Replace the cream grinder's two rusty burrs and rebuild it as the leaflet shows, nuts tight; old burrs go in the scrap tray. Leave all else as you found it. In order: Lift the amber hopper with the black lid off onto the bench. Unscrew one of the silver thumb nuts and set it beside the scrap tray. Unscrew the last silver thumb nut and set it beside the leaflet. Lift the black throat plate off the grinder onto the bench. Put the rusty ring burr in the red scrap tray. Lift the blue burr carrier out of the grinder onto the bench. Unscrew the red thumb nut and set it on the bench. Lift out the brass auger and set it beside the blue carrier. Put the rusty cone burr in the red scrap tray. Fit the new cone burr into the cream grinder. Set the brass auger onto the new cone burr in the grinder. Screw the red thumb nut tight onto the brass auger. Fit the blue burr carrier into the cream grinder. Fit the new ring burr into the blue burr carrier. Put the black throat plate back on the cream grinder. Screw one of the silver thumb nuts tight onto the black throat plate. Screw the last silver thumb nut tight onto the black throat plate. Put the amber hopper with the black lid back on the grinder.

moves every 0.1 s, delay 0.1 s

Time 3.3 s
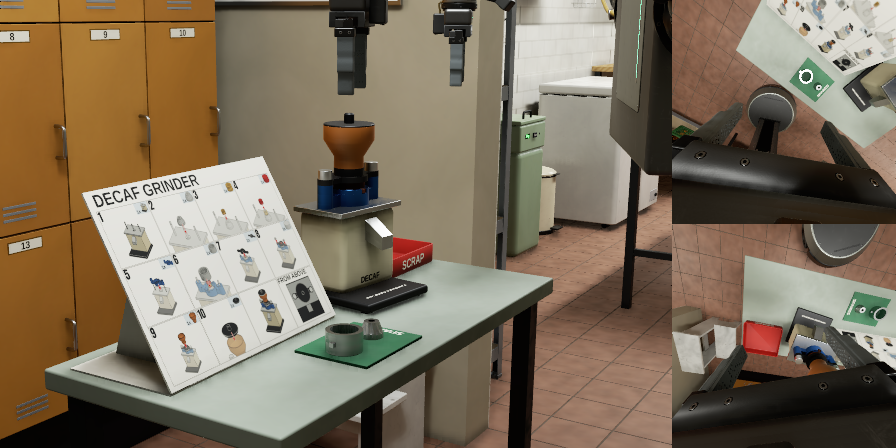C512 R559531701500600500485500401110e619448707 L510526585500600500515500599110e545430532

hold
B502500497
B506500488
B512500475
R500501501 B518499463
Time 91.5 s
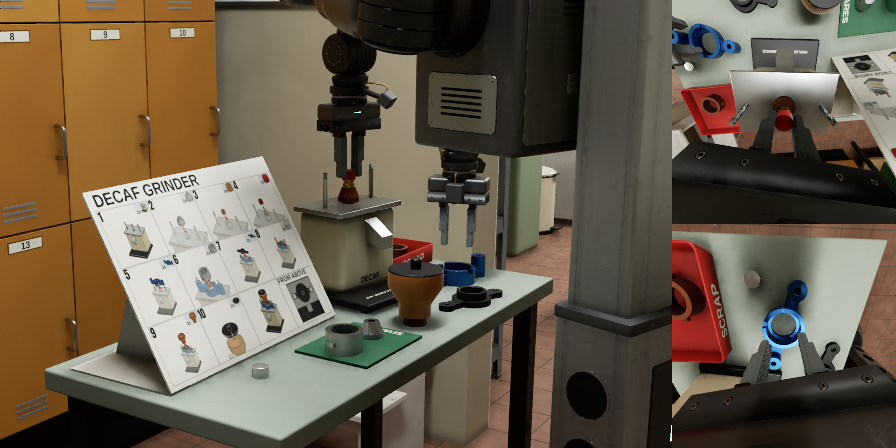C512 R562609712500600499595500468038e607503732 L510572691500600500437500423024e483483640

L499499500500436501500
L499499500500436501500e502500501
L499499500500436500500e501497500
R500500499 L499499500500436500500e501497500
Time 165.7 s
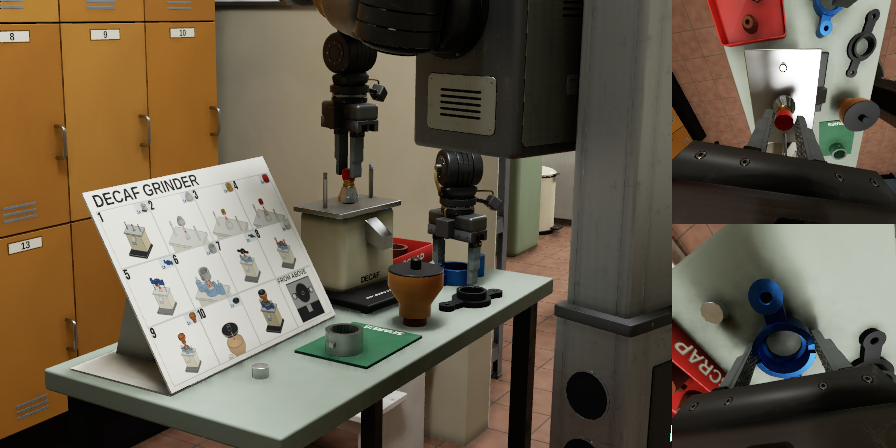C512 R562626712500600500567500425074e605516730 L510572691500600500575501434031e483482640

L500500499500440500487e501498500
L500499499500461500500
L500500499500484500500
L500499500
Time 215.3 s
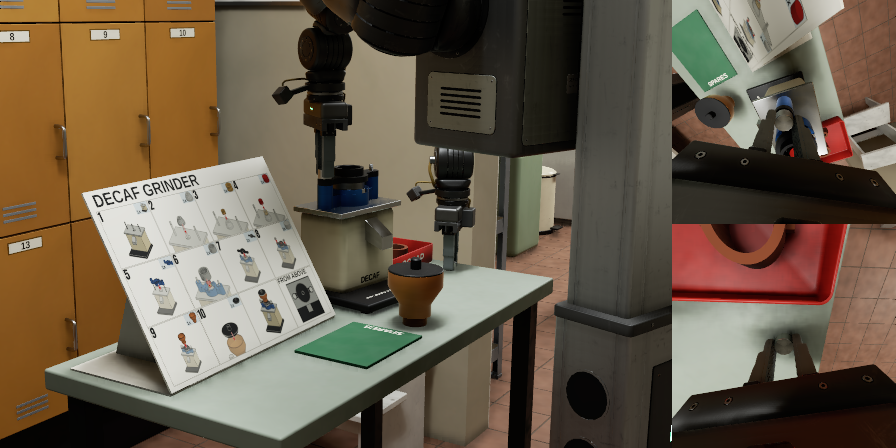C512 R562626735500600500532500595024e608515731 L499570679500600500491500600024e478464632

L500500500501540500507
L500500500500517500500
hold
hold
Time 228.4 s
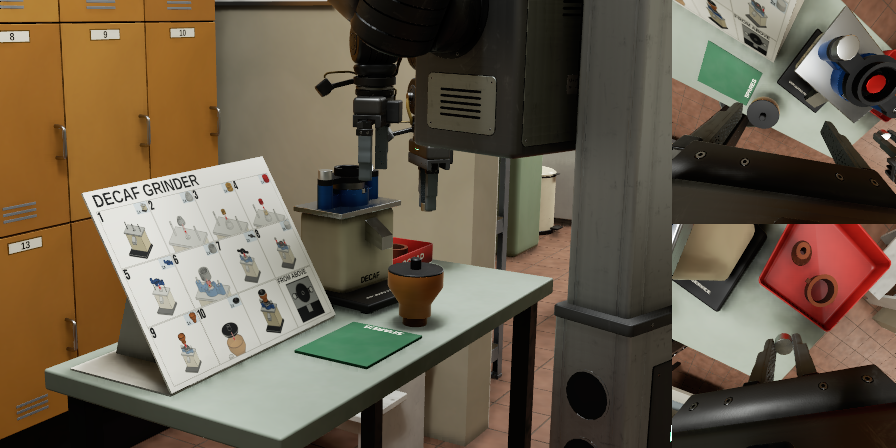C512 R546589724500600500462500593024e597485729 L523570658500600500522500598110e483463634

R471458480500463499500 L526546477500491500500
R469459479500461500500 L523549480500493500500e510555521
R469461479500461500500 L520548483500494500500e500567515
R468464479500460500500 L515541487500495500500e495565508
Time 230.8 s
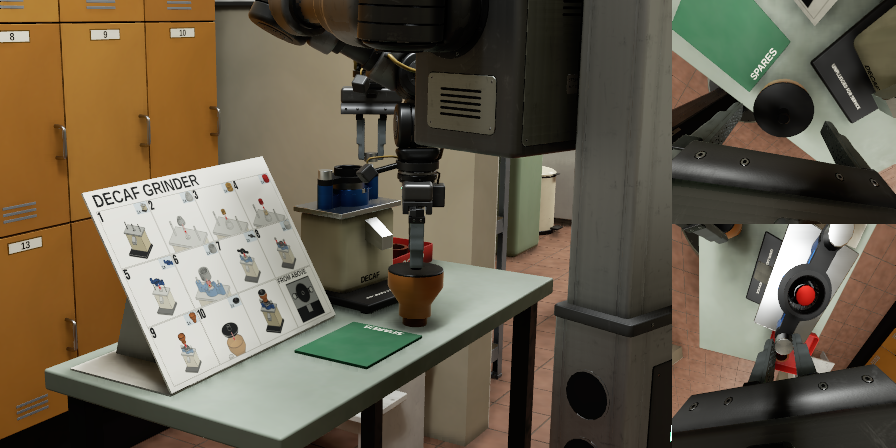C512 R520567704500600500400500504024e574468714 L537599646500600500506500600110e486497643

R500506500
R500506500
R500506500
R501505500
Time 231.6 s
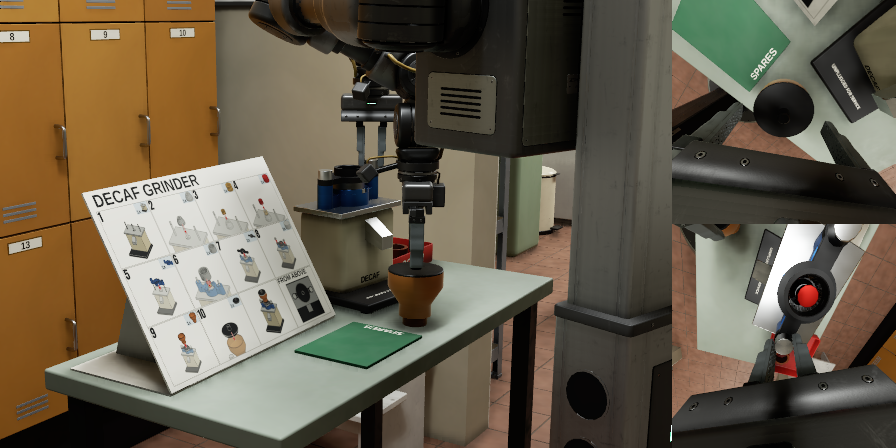C512 R520570704500600500400500507024e574470715 L537599646500600500506500600110e486498643

R500501500500563500500 L500519500
R500501500500564500500e502511505 L500525500e499527498
R500501500500566500500 L500529499e496537495
R500501500500565500500 L500528499
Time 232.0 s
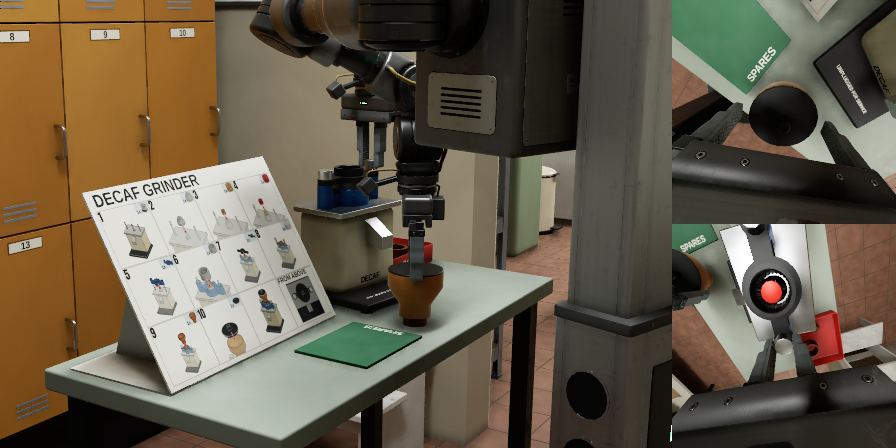C512 R521570704500600500439500579024e575475717 L537607646500600500506500600110e485508642

R500501500500566500500 L500523500
R500501500500565500500e499506501 L500514500501500500477
R500501500500565500500e499501500 L500507500
R500501500500564500500e498497498
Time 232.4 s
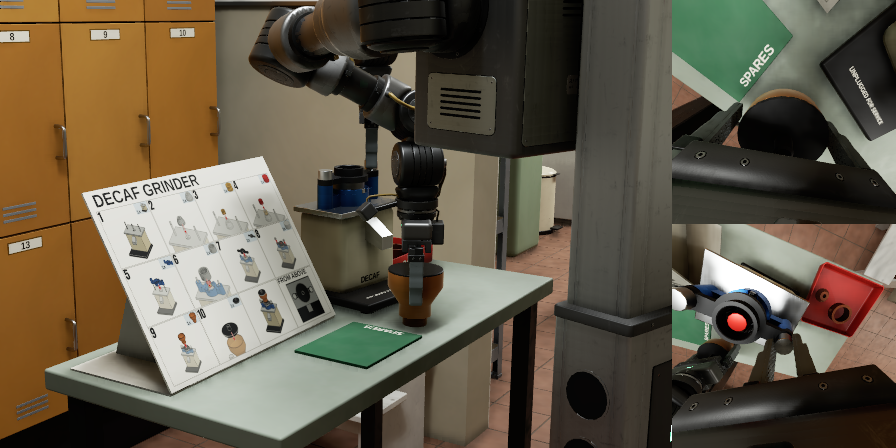C512 R521570704500600500524500597024e576478718 L537615646500600500506500600110e485514641

R500501500500564499500
R500501500500564500500e499500499
R500501500500565500500e500500500
R500501500500564500500e499501500 L500500500500500500495
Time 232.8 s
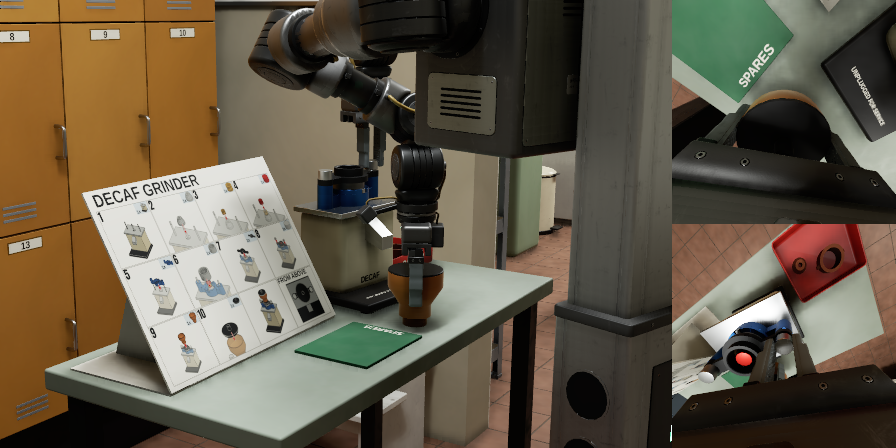C512 R521570704500600500591500541024e576478718 L537616646500600500506500600091e485514641

R500501500500564500500e499501500
R500501500500565500500
R500501500500565500500e499499499
R500501500500565500500
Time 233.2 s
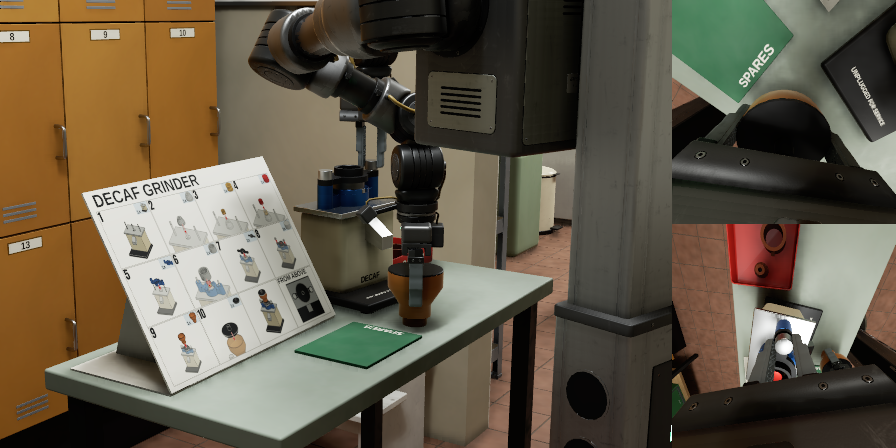C512 R520570704500600500589500455024e576478718 L537616646500600500506500600091e485514641

R500501500500564500500e499499499
R500501500499565500500e500501500
R500501500500565500500e500496499
R500501500500561500510e500499500
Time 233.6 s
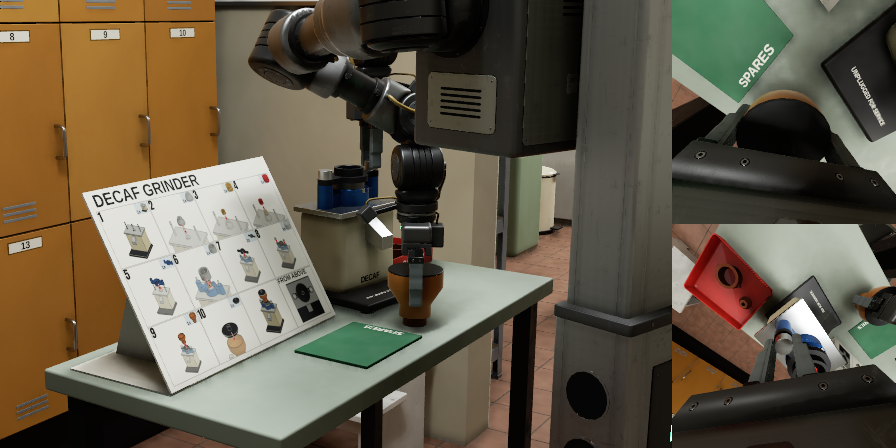C512 R520570704500600500532500405024e575478718 L537616646500600500506500600091e485514641

R500501500500540500507
hold
hold
R500500499500496500500
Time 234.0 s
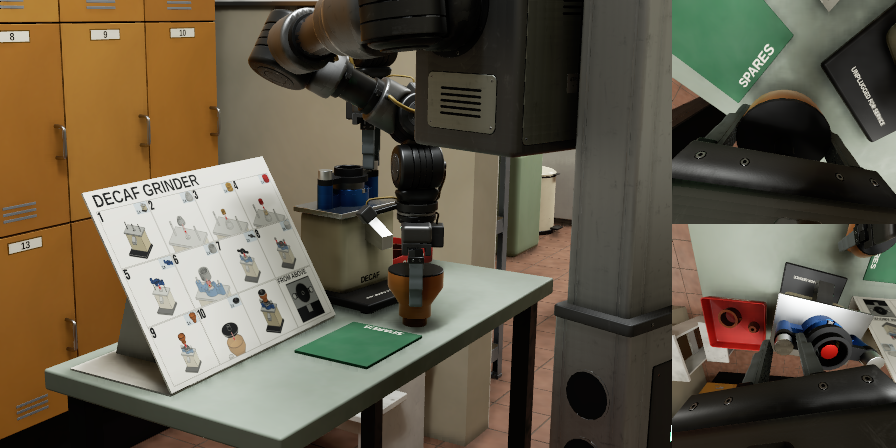C512 R520570704500600500474500403031e575478718 L537616646500600500506500600091e485514641

R500500499500475500500
R500500500500452500500e498490496
R500499500500439500500
R500499500500436500500
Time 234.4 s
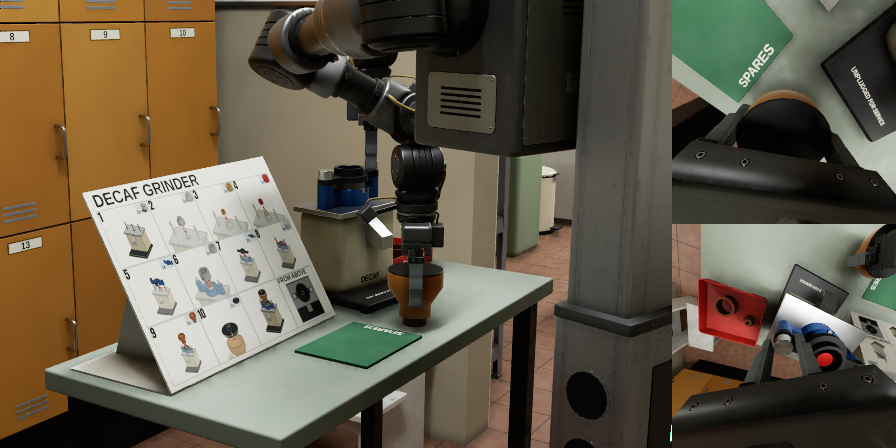C512 R520570704500600500517500402031e575475717 L537616646500600500506500600091e485514641

R500499500500436500500e498486494
R500500500500436500500
R500500500500436500500
R500500499500435500500e496485492
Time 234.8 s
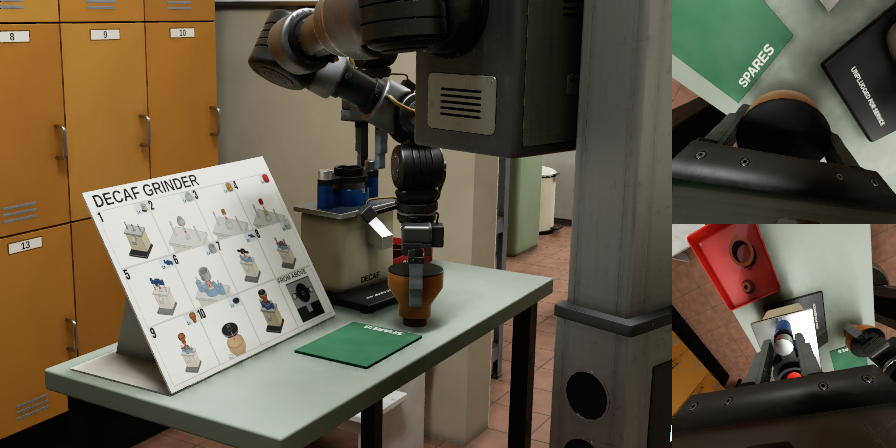C512 R520570704500600500587500451031e574470715 L537616646500600500506500600091e485514641

R500499500500436500500
R500499500500435500500e498493496
R500499500500435500500
R500500500500435500500e501501501
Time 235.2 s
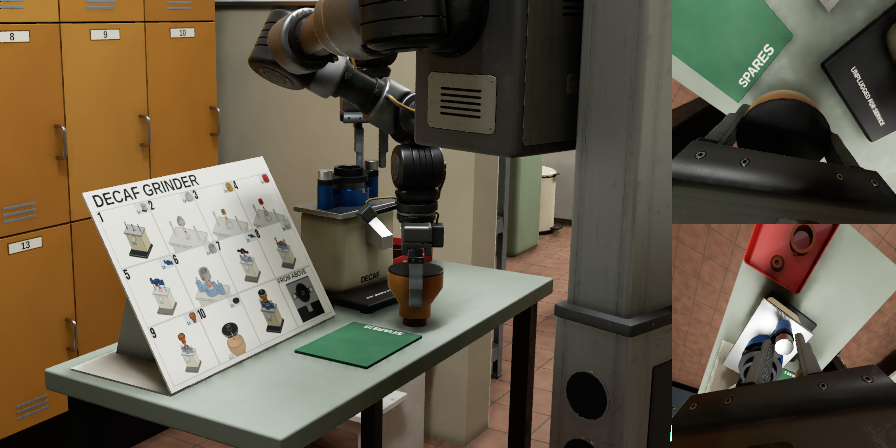C512 R520570704500600500592500538031e572466712 L537616646500600500506500600091e485514641

R500500500500436500500e501503502
R500500500500436500500
R500500500500436500500e500499500
R500499500500436500500e500500500
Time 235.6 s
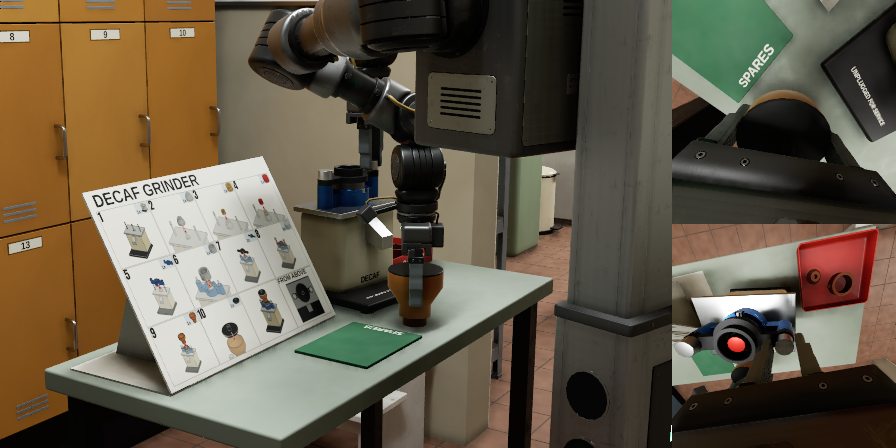C512 R520570704500600500528500596031e572466712 L537616646500600500506500600091e485514641

R500500500500435500500e502502502
R500500500500436500500
R500500500500436500500e501501501
R500499499500435500500
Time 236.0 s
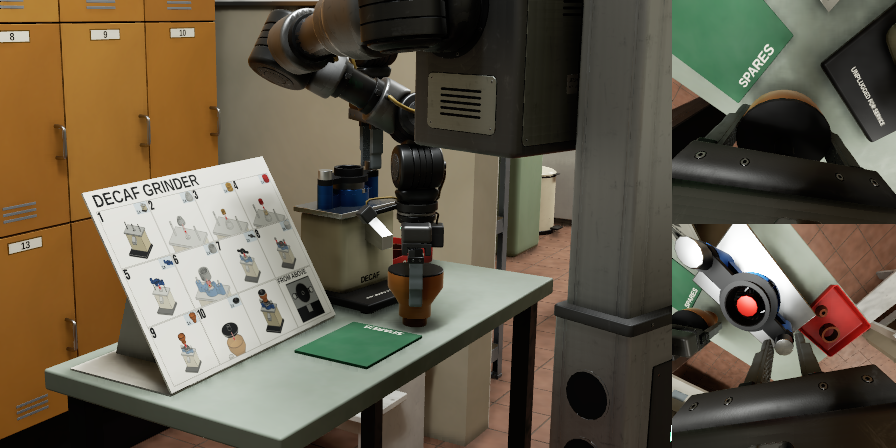C512 R520570704500600500443500582031e572466712 L537616646500600500506500600091e485514641

R500500500500436500500e501501501
R500500500500440500487
R500500500500460500500e501500501
hold
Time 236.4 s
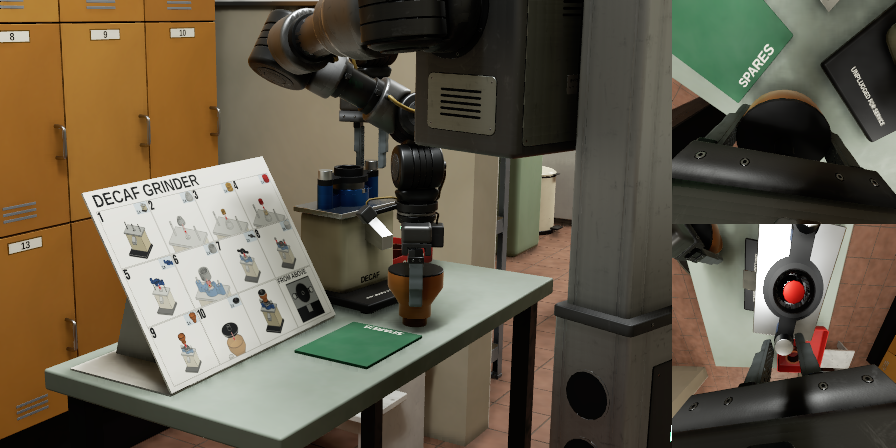C512 R520570704500600500401500512031e572466712 L537616646500600500506500600091e485514641

R500500500500497500500
R500500500
hold
R500500500500504500500
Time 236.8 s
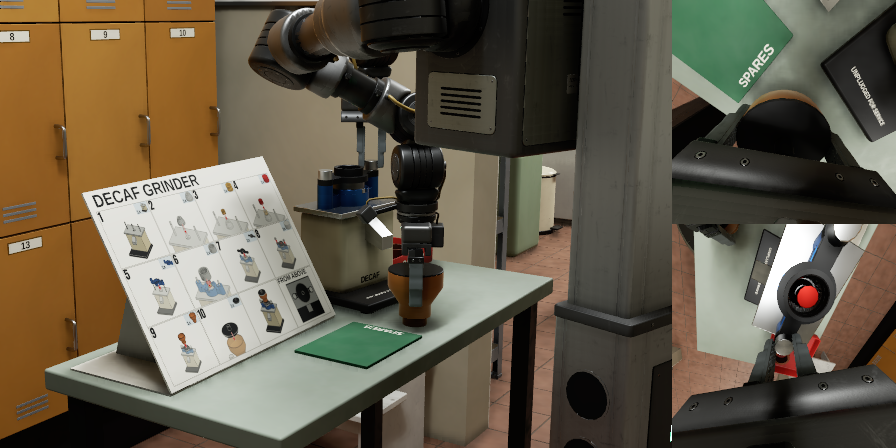C512 R520570704500600500400500505024e573466712 L537616646500600500506500600091e485514641

R500500500500525500492
R500500500500548500500
R500500500500562500500
R500500500500564500500
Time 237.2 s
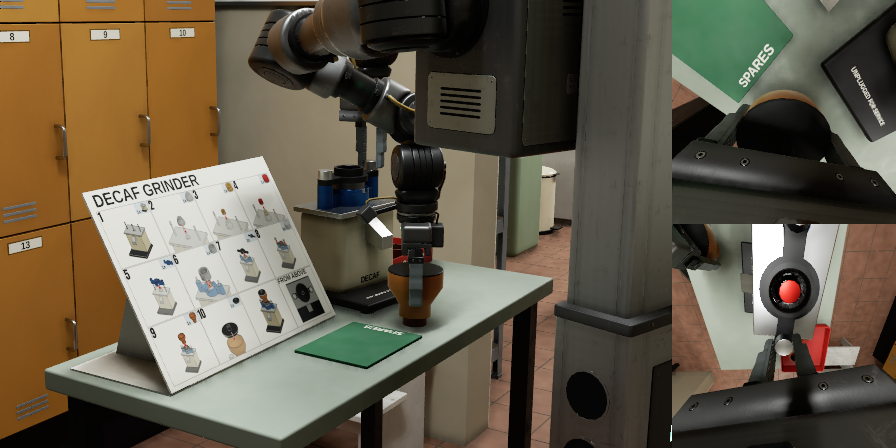C512 R520570704500600500417500556024e574470714 L537616646500600500506500600091e485514641

R500500500500564500500
R500500500500565500500
R500500500500565500500e503510505
R501500500500564500500
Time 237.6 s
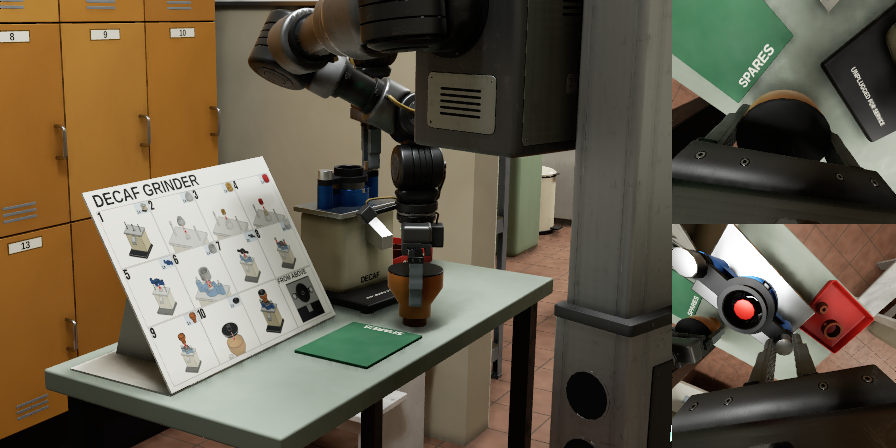C512 R520570704500600501492500600024e575475717 L537616646500600500506500600091e485514641

R501500500500564500500
R501500499500564500500e502507503
R500500499500564500500e501502501
R500500499500565500500e500500500
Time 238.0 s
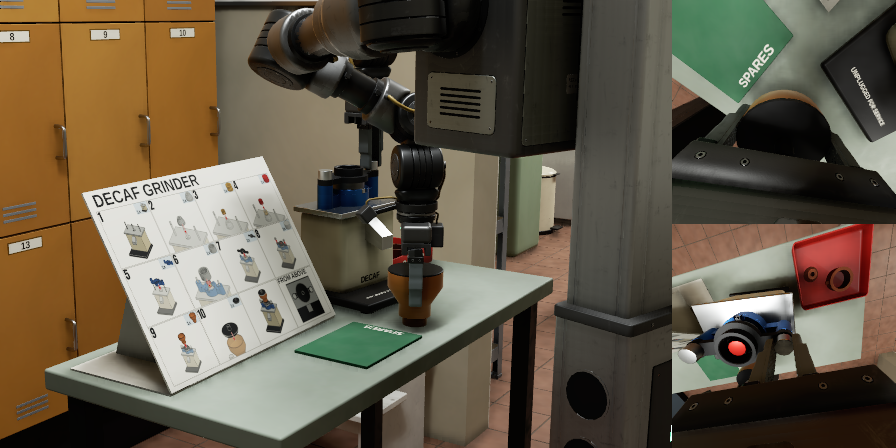C512 R520570704500600500573499568024e575478718 L537616646500600500506500600091e485514641

R500500499500564500500e500500500
R500500499500565500500e501502501
R500500499500565501500e500500500
R500500499500564501500e501501501
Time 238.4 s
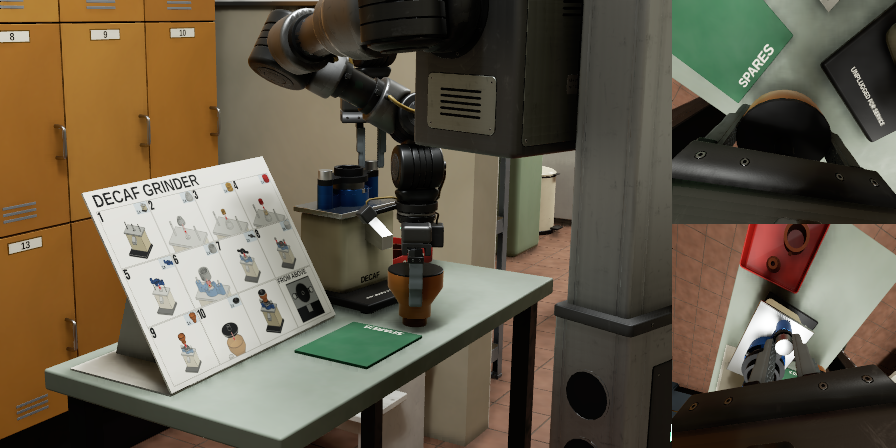C512 R521570704500600500599500486024e575478718 L537616646500600500506500600091e485514641

R500500499500565500500e501497500
R500500499500565500500
R500500499500565500500e500500500
R500500499500565500500e500500500
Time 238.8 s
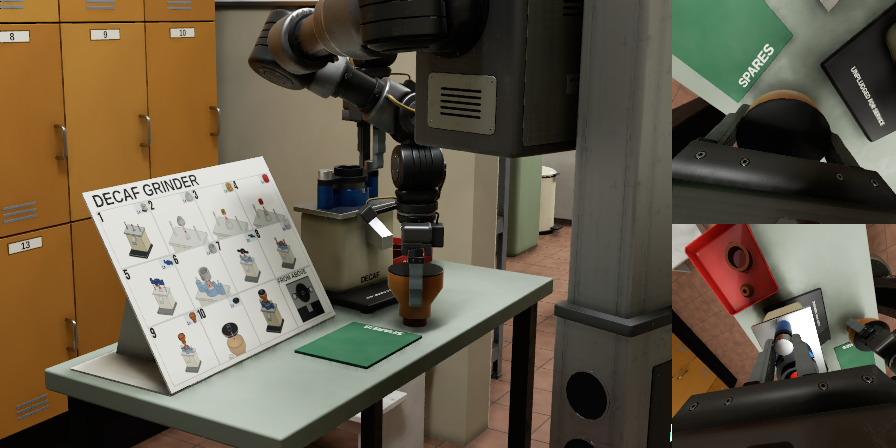C512 R521570704500600500551500414024e575478718 L537616646500600500506500600091e485514641

R500500499500565500500e501497500
R500500499500560500510e500500500
R499500500500540500507
hold
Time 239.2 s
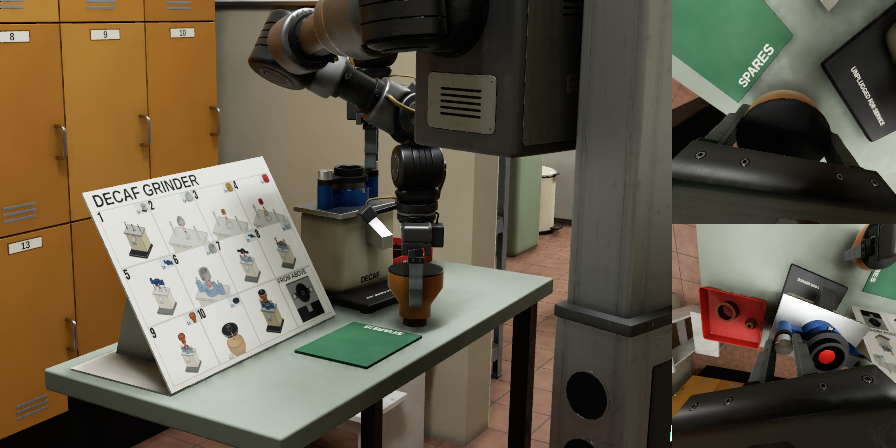C512 R521570704500600500476500403025e575478718 L537616646500600500506500600091e485514641

hold
R500500499500500500500
hold
R501500500
hold
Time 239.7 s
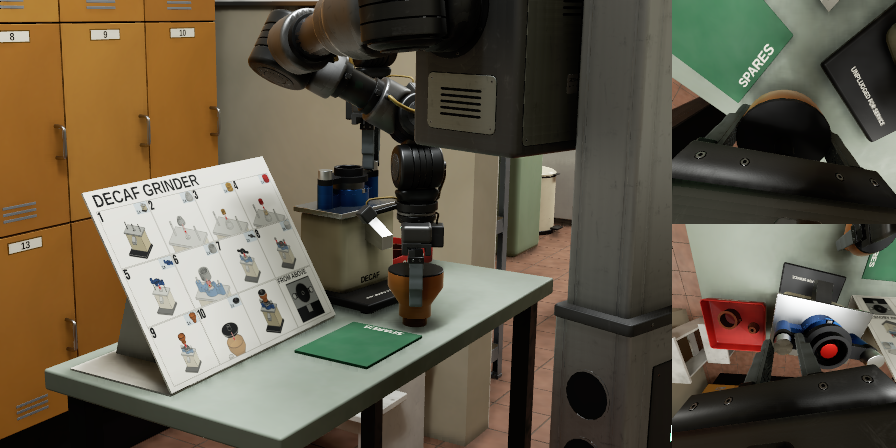C512 R520570704500600500473500404031e575479718 L537616646500600500506500600091e485514641

hold
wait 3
R500500500500475500500e500492498
R500500500500450500500
R500499499500438500500
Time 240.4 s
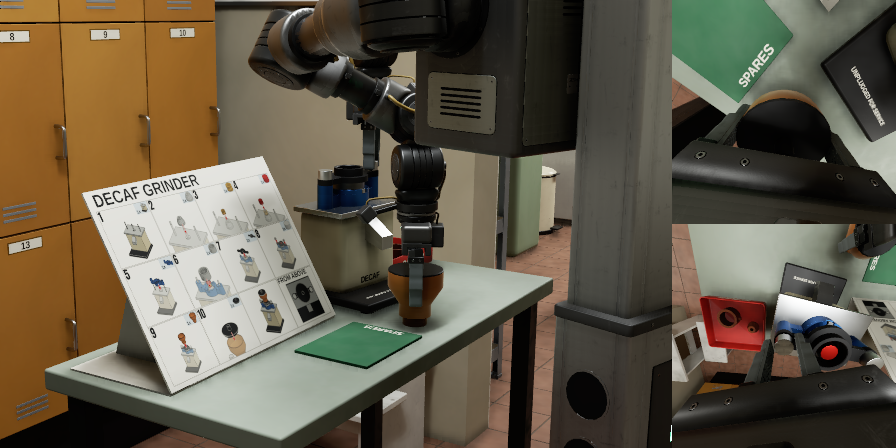C512 R521570704500600500495500400031e575476717 L537616646500600500506500600091e485514641

R500499499500437500500e497486494
R500499500500436501500
R500500500500435501500
R500500500500435500500e496486492
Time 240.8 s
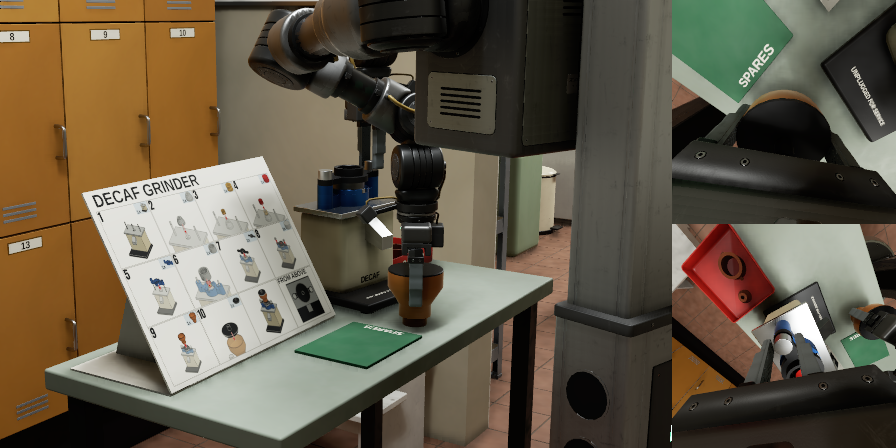C512 R521570704500600500574500432031e574471715 L537616646500600500506500600091e485514641

R500500500500436500500
R499499500500436500500
R500500500500436500500e498495497
R500500500500436500500e500499500
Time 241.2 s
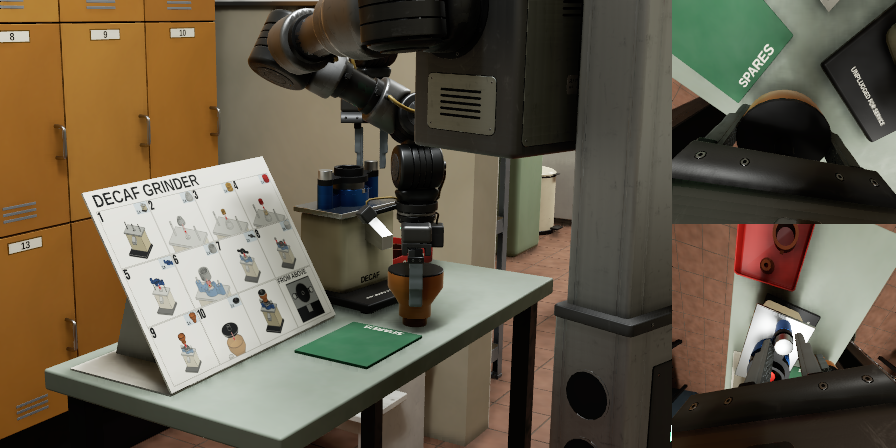C512 R520570704500600500600500505031e573467713 L537616646500600500506500600091e485514641

R500500500500436501500e501500501
R500500500500435501500e501501501
R500499500500435500500
R500500500500436500500e500501500
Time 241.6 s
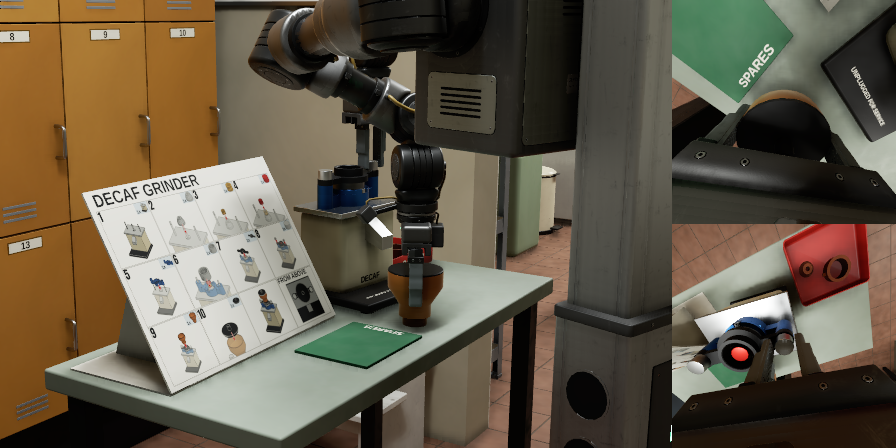C512 R520570704500600500549500587031e572467712 L537616646500600500506500600091e485514641

R500500500500436500500
R501500500500436500500e501502502
R500499500500435500500
R500500500500435500500e502503503
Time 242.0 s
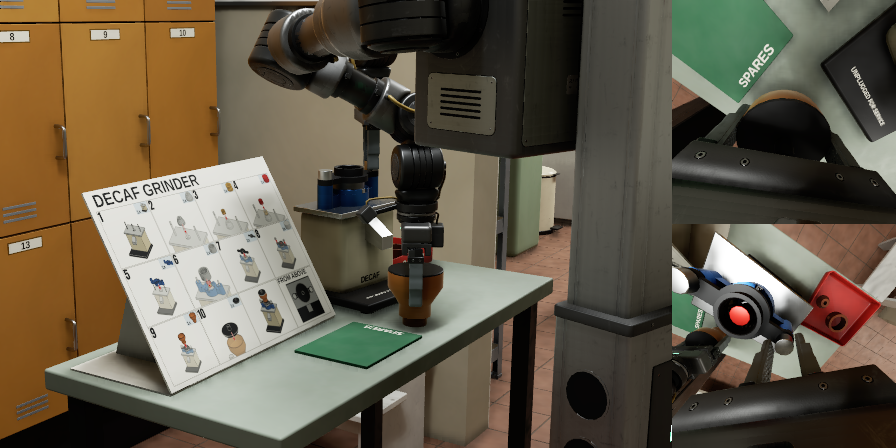C512 R521570704500600500464500593031e572466712 L537616646500600500506500600091e485514641

R500500500500436500500
R500500500500436500500e502502502
R500500500500440500487
R500500499499460500500
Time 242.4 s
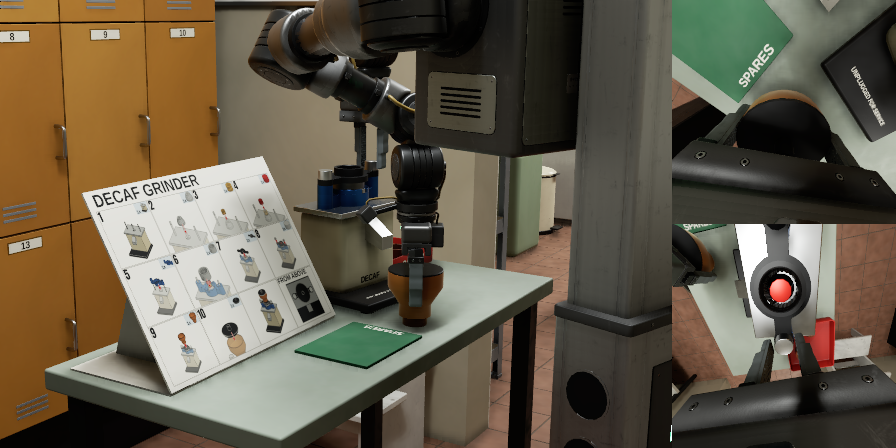C512 R520570704500600500405500530031e572467713 L537616646500600500506500600091e485514641

R500500500500483500500
hold
R500499500500504500500
R500500500500525500491
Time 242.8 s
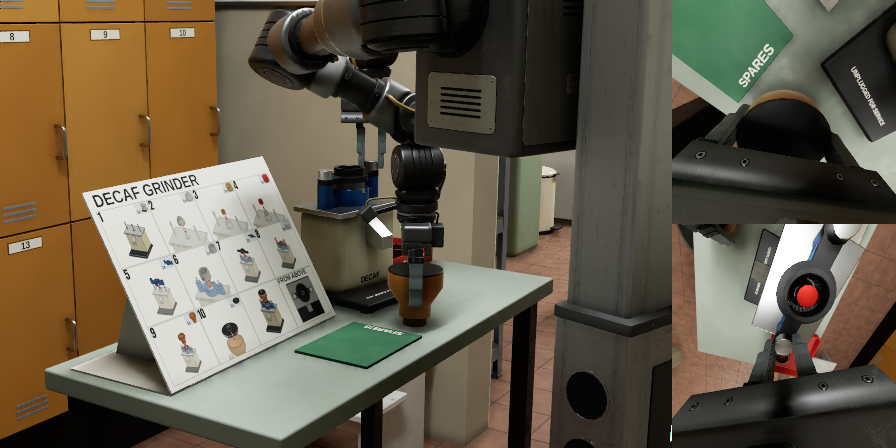C512 R520570704500600500400500506024e572466712 L537616646500600500506500600091e485514641

R500500500500548500500
R500500500500562500500
R500500500500564500500
R500500499500564500500
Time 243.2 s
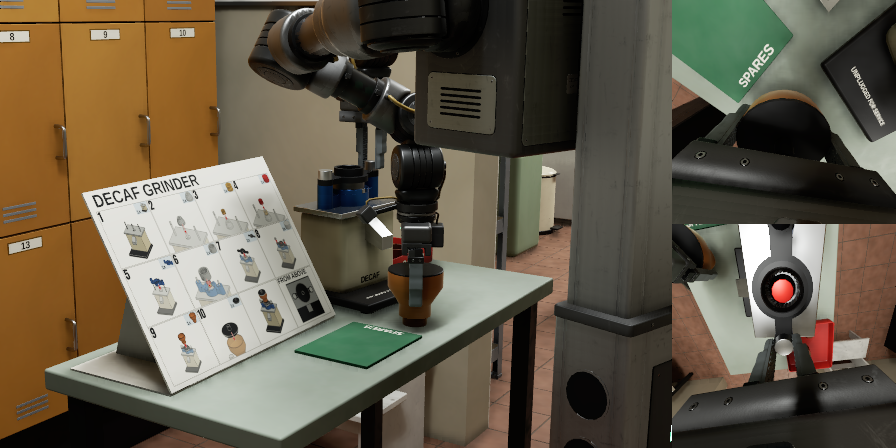C512 R520570704500600500424500566023e574471715 L537616646500600500506500600091e485514641

R500500499500565500500
R500500499500565500500e503511505
R500500500500565500500
R500500500500565500500
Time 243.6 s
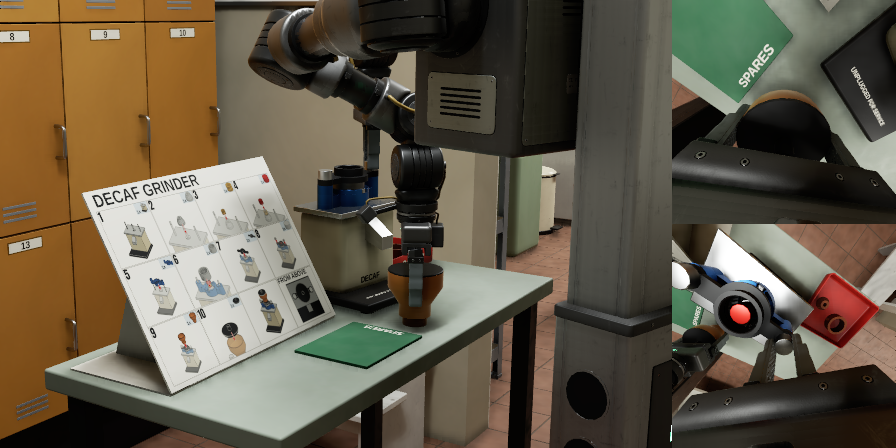C512 R520570704500600500504500600023e575476717 L537616646500600500506500600091e485514641

R500500500500565500500e502509504
R500500500500565500500e500503501
R500500500500564500500e500499500
R500500500500564500500e499499499
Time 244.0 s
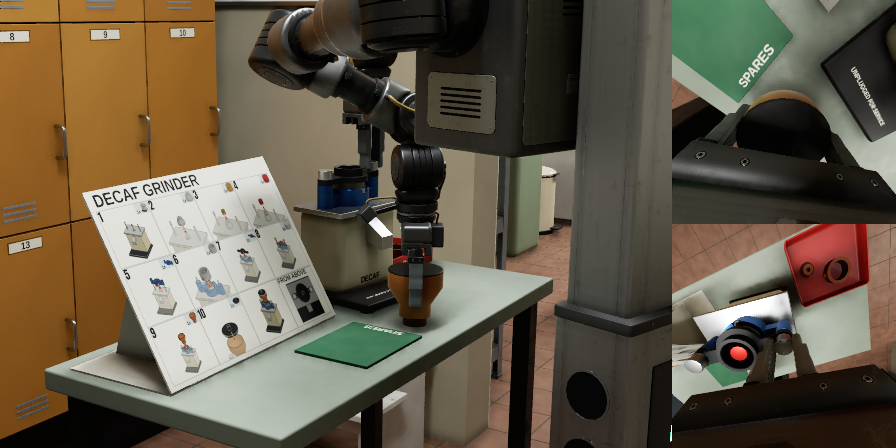C512 R520570704500600500581500559023e575478718 L537616646500600500506500600091e485514641

R500500500500565500500
R500500500500564500500e501498500
R500500500500564500500
R500500500500565500500e500496499
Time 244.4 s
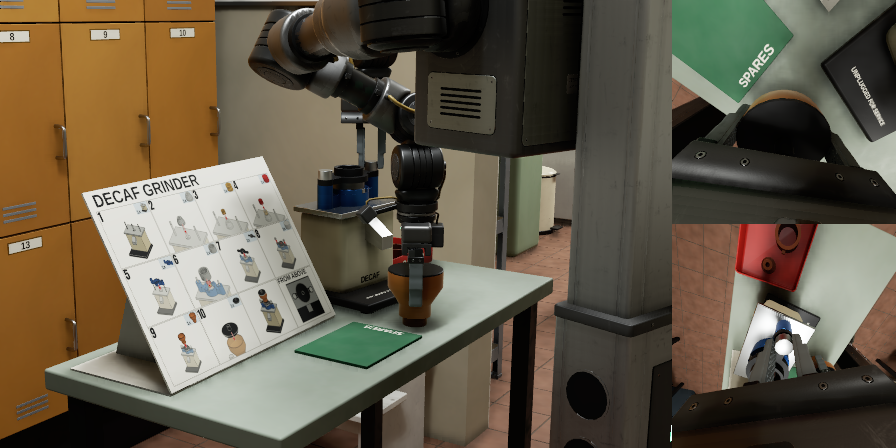C512 R520571704500600500597500474023e575479718 L537616646500600500506500600091e485514641

R500500500500565500500
R500500500500565500500e500500500
R500500500500565500500e500500500
R500500500500564500500e498497498
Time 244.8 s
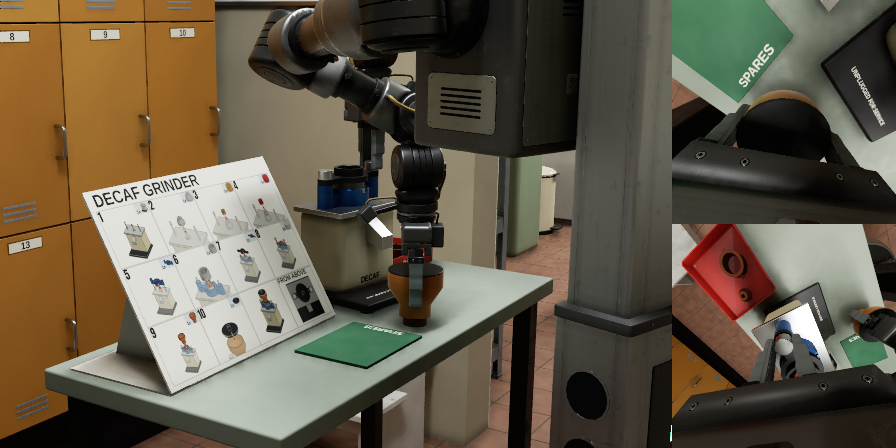C512 R520571704500600500540500408023e576479718 L537616646500600500506500600091e485514641

R500500500500561500510e498497498
R500500500500540500507
hold
R500500499500503500500
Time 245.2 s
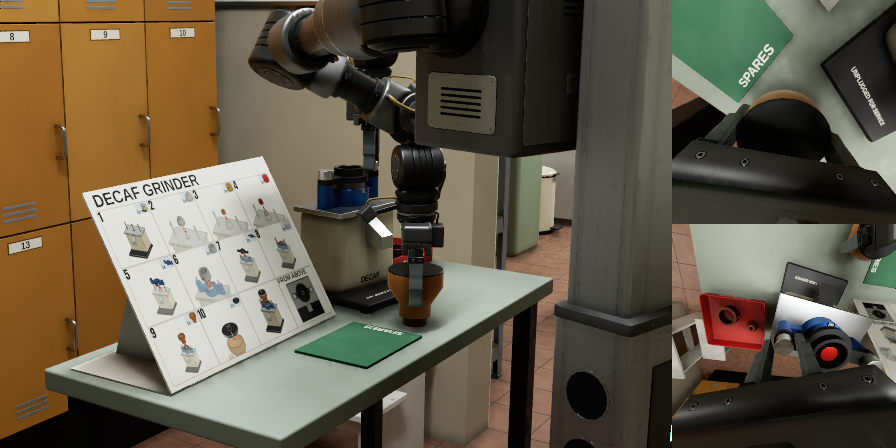C512 R520571704500600500473500404031e576478718 L537616646500600500506500600091e485514641

R500499499500496500500
R500499499500475500500
R500500500500452500500e498489496
R500500500500439500500
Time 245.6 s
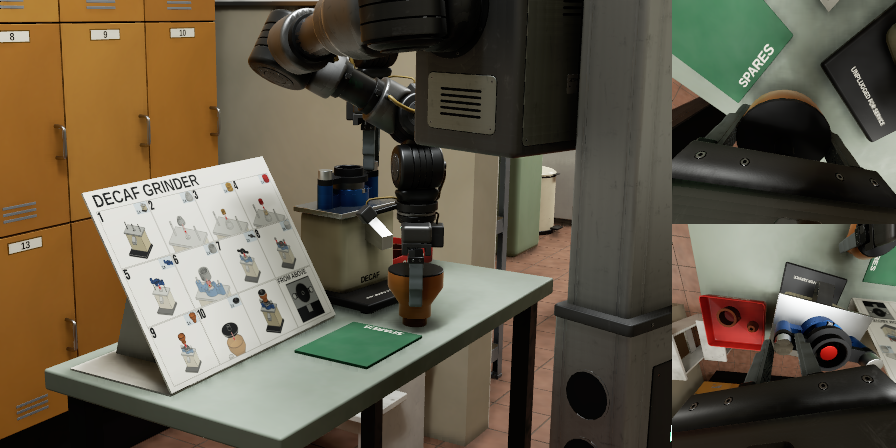C512 R520570704500600500493500400030e575476718 L537616646500600500506500600091e485514641

R500500500500436500500
R500499500500435500500e497485493
R501500500500436500500
R500499500500436500500
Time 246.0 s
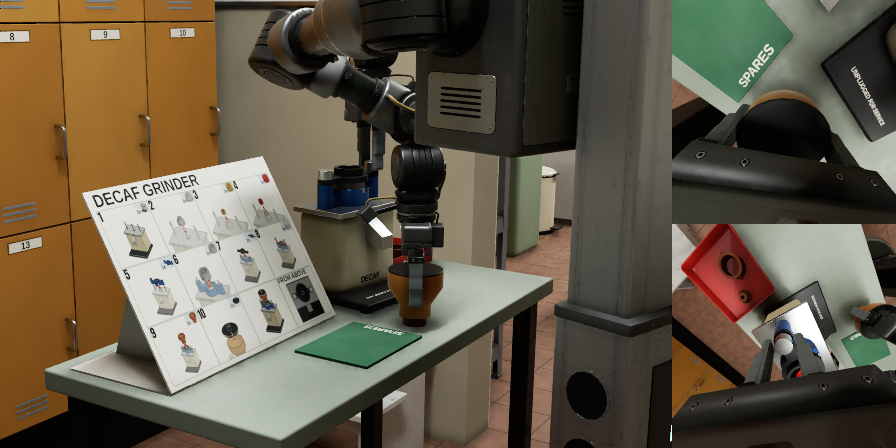C512 R520571704500600500574500432030e574471715 L537616646500600500506500600091e485514641

R500500500500436500500
R500500500500436500500
R501500500500436500500e498494496
R500499500500436501500e500499500
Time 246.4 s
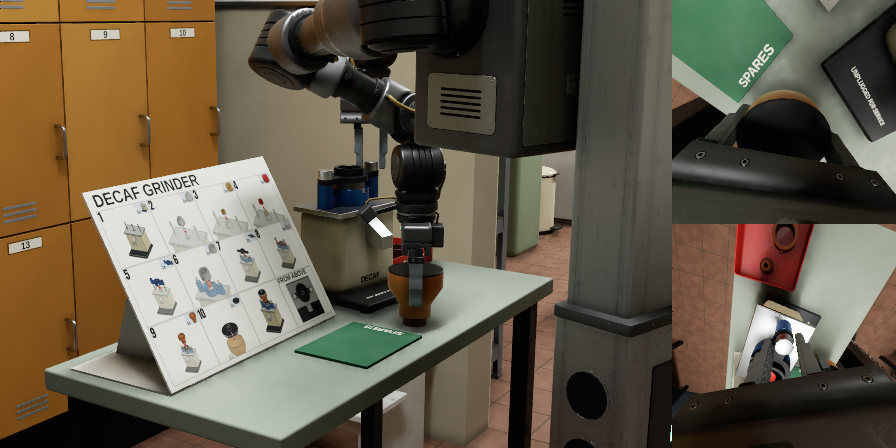C512 R520571704501600500600500503030e573468713 L537616646500600500506500600091e485514641

R500500500500436501500
R500500500500435500500e500502501
R500500500500436500500
R500500500500435500500e502502502
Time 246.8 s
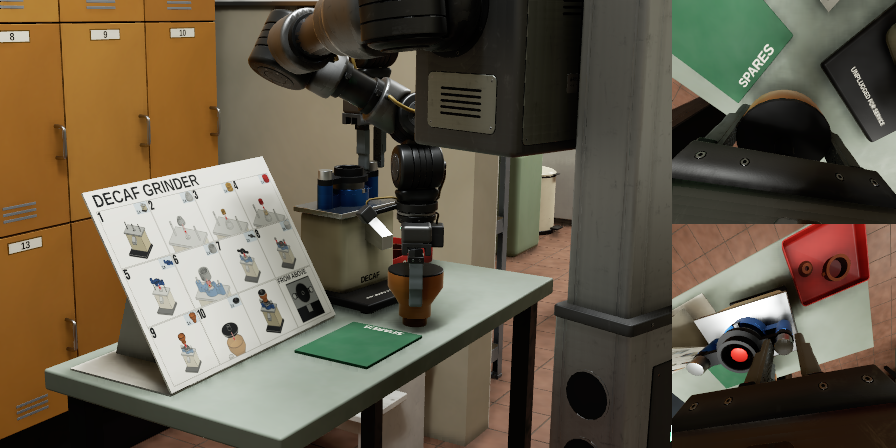C512 R520571704500600500551500586030e572467713 L537616646500600500506500600091e485514641

R500499500500435500500
R500500499500435500500e501501501
R500500500500436500500
R500500500500437500500e501501501
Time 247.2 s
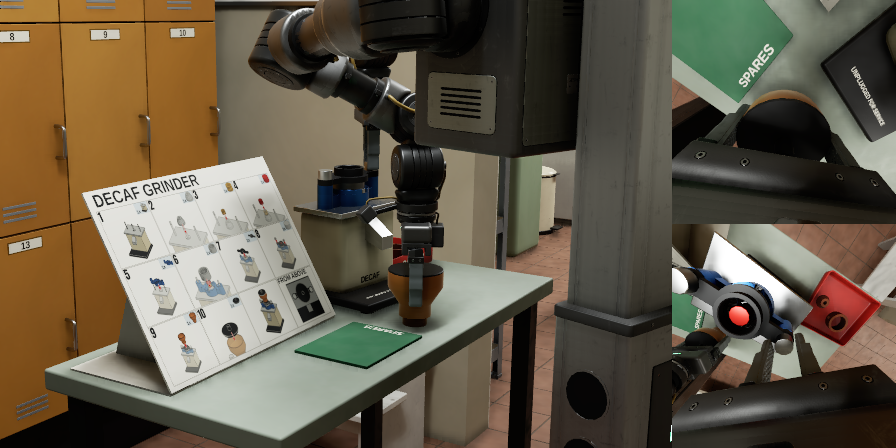C512 R520571704500600500464500593030e572467712 L537616646500600500506500600091e485514641

R500499500500436500500e501500501
R500500500500435500500e502502502
R500500500500439500487
R500500500500460500500
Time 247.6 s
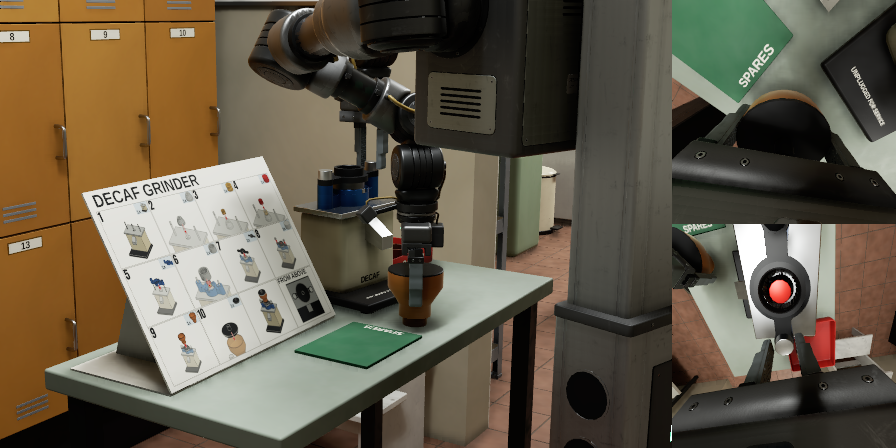C512 R520571704500600500405500531030e572467712 L537616646500600500506500600091e485514641

hold
R500500500500497500500
R500500500
hold
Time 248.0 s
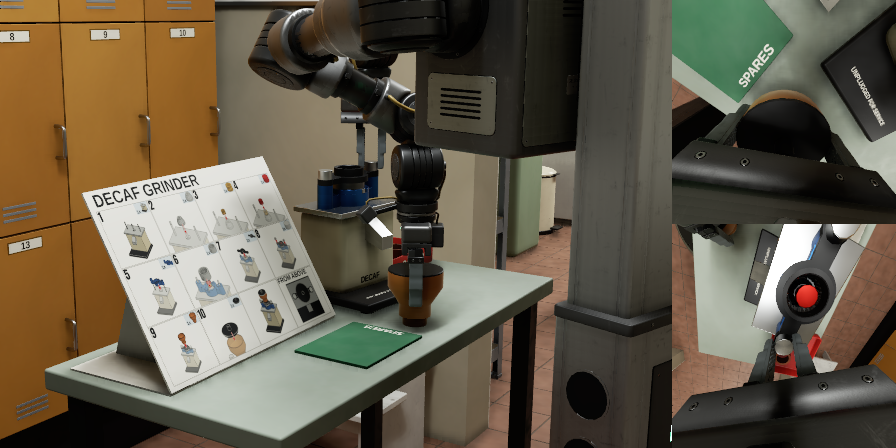C512 R520570704500600500400500507024e572466712 L537616646500600500506500600091e485514641

R500500500500500500491
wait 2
R500500500500525500500
R500500500500549500500
R500500500500562500500
R500500500500563500500
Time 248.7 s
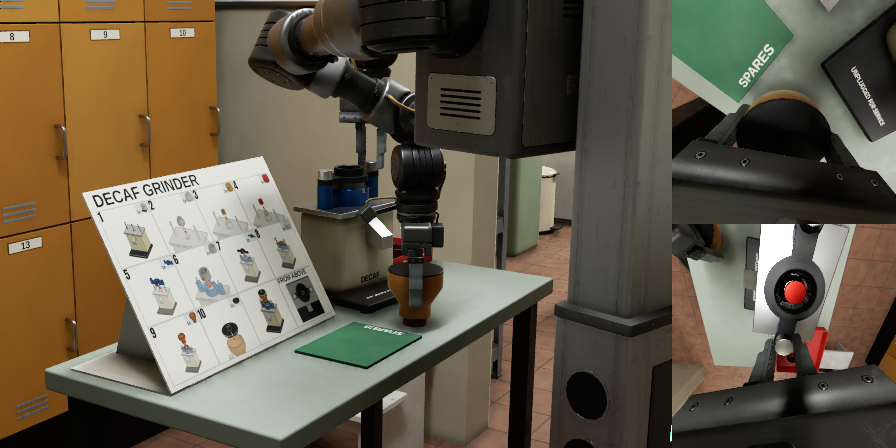C512 R520571704500600500407500538023e573468713 L537616646500600500506500600091e485514641

R500500500500564500500
R500500500500564500500
R500500500500563500500e502511505
R500500500500563500500
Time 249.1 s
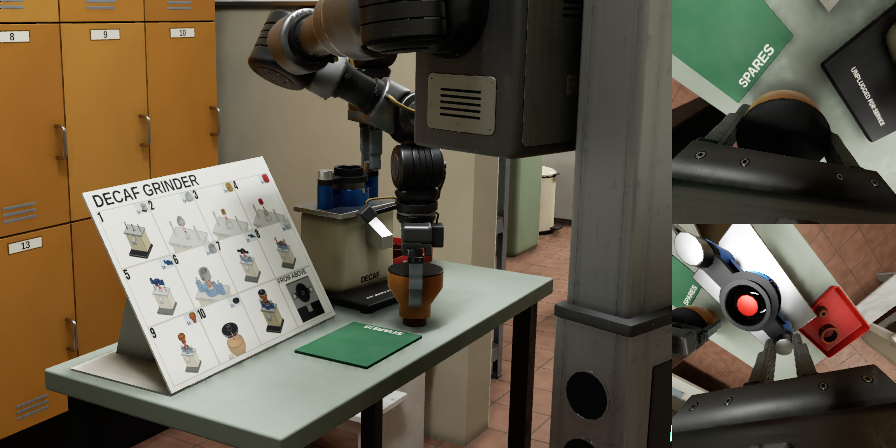C512 R520571704500600500481500598023e574475717 L537616646500600500506500600091e485514641

R500500500500563500500
R500500499500563500500
R500500499500563500500e501502501
R500500499500563500500
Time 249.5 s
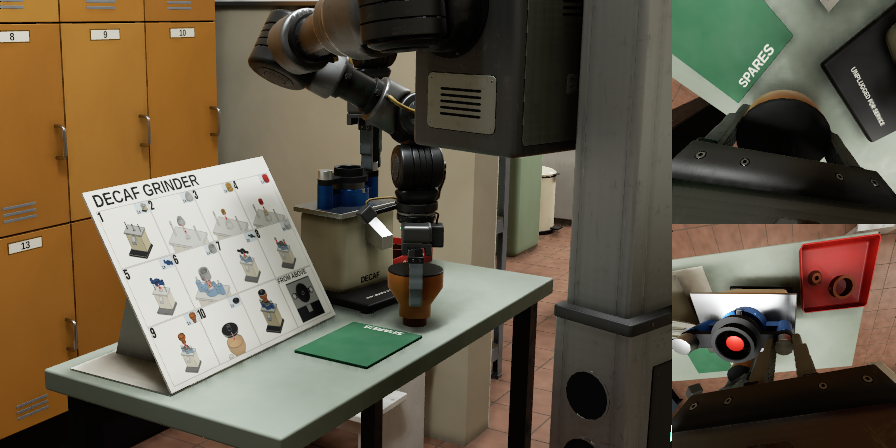C512 R520571704500600500563500577023e575479718 L537616646500600500506500600091e485514641

R500500499500563500500e500497499
R500500499500564500500e500499500
R500500499500564500500e500499500
R500500499500564500500e500500500
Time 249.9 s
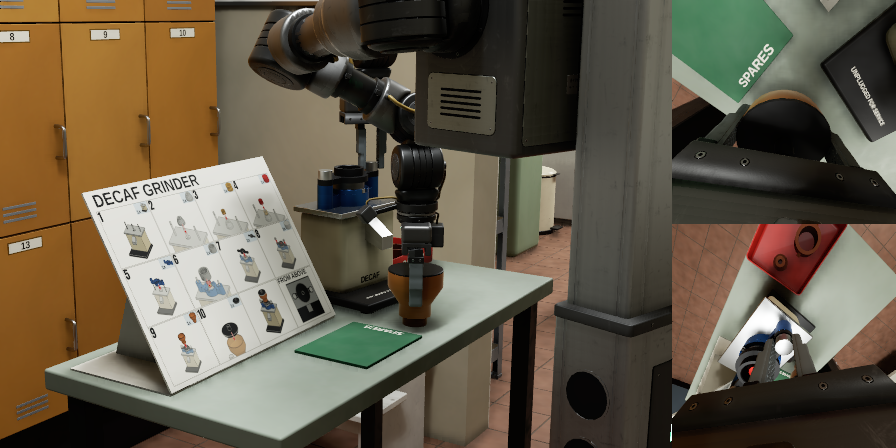C512 R520571704500600500600500501023e575478718 L537616646500600500506500600091e485514641

R500500499500564500500
R500500499500563500500e499499499
R500500499500564500500
R500500499500563500500e499498499
